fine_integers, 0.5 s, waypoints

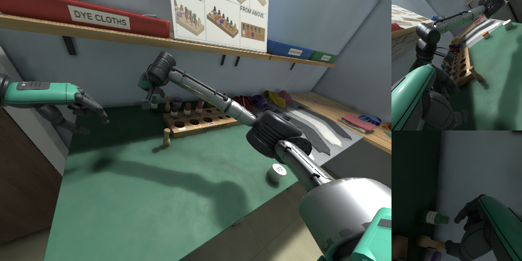R 770 -168 854, 48 -52 -71, 74 67 0, 22, tips 15 21 124, 15 73 125, 7 44 74, -10 40 66, -22 39 59. L 580 34 867, 5 -43 -90, -11 89 -43, 21, tips 15 -22 124, 15 -71 125, 6 -44 75, -10 -40 66, -22 -39 59. Base. Head -28 20. Camera 246 -44 1107, 65 -44 -62, -44 -88 17
77036,-16799,85362,9649,21877,-4036,2189,1546,2134,12391,1515,7253,12527,656,4392,7407,-952,4024,6592,-2167,3949,5918,58036,3443,86697,-1918,30336,-6898,2063,1514,-2202,12437,1547,-7130,12546,647,-4400,7471,-999,-3997,6583,-2171,-3884,5944,0,0,0,-4896,3500

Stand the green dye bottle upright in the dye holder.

81024,-16097,83550,9184,21978,-3893,2196,1550,2164,12393,1504,7193,12522,654,4394,7418,-952,4030,6562,-2156,3950,5926,58039,3456,86684,-1925,30342,-6922,2076,1521,-2267,12438,1538,-7109,12543,643,-4392,7472,-1005,-3994,6593,-2152,-3931,5927,0,-1,0,-4885,3502
